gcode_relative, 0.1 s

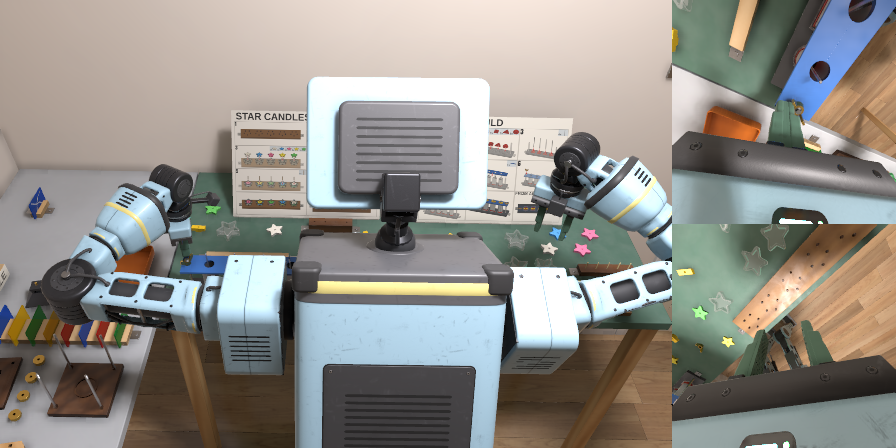R 350 -375 251, 0 0 -100, -51 -86 1, 44. L 382 463 134, 0 0 -100, -97 -24 0, 0. Base. Camera -614 109 1164, 73 0 -68, 1 -100 1

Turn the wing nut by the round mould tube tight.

T2 G91 G1 X-15.4 Y-3.1 Z-0.3
